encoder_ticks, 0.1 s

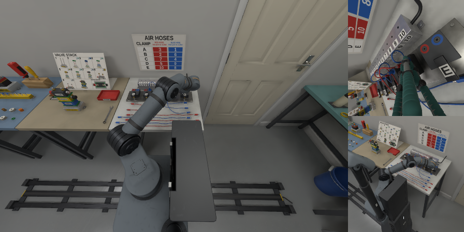R joints 54 77 61 60 40 66 -92, -60 -684 918, 36 -65 -67, -92 -14 -36, 15. Torso joints 720. Base. Head -89 52. Camera -59 94 1547, 1 -62 -79, -100 -1 0
2660,2929,2744,2727,2497,2798,999,15,720,0,0,2048,1031,2640

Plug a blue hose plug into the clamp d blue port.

2655,2936,2744,2729,2505,2797,990,30,720,0,0,2048,1032,2640
